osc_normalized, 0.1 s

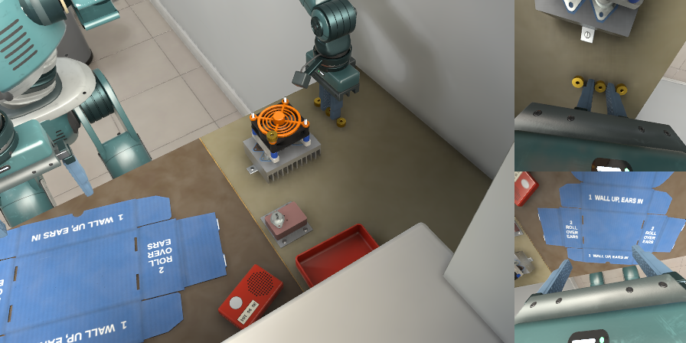R 417 13 988, 0 0 -100, 0 -100 0, 110. L 336 548 800, 1 0 -100, -100 -2 -1, 23. Base. Camera 872 147 1459, -57 23 -79, 49 86 -10

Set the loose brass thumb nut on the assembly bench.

[0.000, 0.000, 0.000, 0.000, 0.000, 0.000, -1.00, 0.000, 0.000, 0.000, 0.000, 0.000, 0.000, 0.39, 0.000, 0.000, 0.000]
